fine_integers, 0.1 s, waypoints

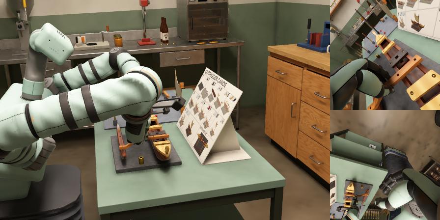R 404 -386 318, 31 93 -20, -42 -5 -90, 20, tips 13 23 105, 20 55 105, 5 56 105. L 461 55 102, 1 -1 -100, 4 -100 1, 10, tips 12 -28 105, 20 -50 106, 5 -51 105. Base. Camera 305 -1185 626, 18 93 -32, 98 -20 -5
40351,-38560,31836,-16574,6258,507,2003,1260,2291,10471,1988,5525,10540,522,5584,10544,46055,5501,10215,31352,619,221,1024,1186,-2777,10498,1995,-5019,10560,518,-5103,10535,0,0,0

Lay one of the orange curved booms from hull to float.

40345,-38565,31829,-16604,6246,549,2010,1274,2288,10476,1985,5521,10541,520,5596,10550,46046,5370,9209,31354,616,225,0,1229,-3407,10362,1975,-4653,10461,500,-4787,10418,-2,-31,0
